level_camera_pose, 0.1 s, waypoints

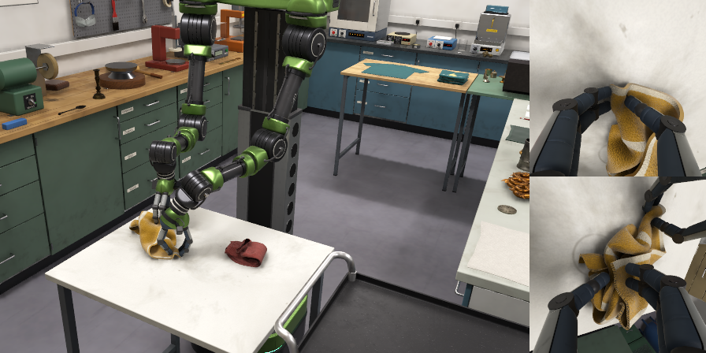R -315 862 1534, -7 88 -48, -12 -48 -87, 21, tips 0 -20 145, 12 19 146, -12 18 147. L -249 902 1408, 0 100 -1, -97 0 -26, 17, tips 0 18 145, 12 -16 147, -12 -15 147. Base. Camera 1045, 2 41 91, 100 -4 0
R421715633493588452488452413021t500500500i500500500m500500500 L438726602500600499403500474017t500500500i500500500m500500500 B500500500

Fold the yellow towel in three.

R421716633493587450488450414008t500506500i500494500m500492499 L437726602501600500403501474001t500493501i500509500m500510499 B500501500
